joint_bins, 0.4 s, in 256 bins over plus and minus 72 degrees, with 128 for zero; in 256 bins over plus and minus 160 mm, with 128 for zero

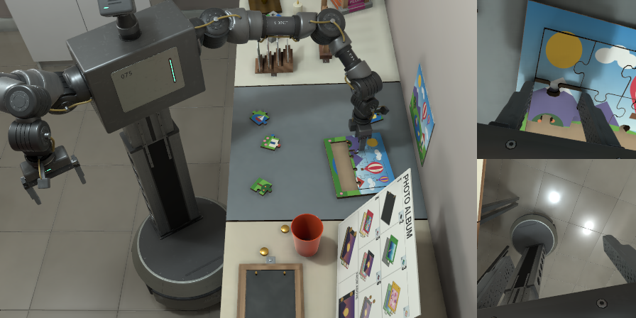R joints -18 141 38 114 -75 46 146, 414 -367 1418, 0 0 -100, 0 -100 0, 110. L joints 62 72 -97 72 -55 2 -23, 389 644 929, 0 0 -100, 91 -41 0, 56. Torso joints 932. Base. Camera 1416 -296 2557, -57 25 -78, 49 87 -8

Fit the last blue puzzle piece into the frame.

128 128 128 128 128 128 128 255 127 128 128 128 130 128 128 115 128 128 128 128
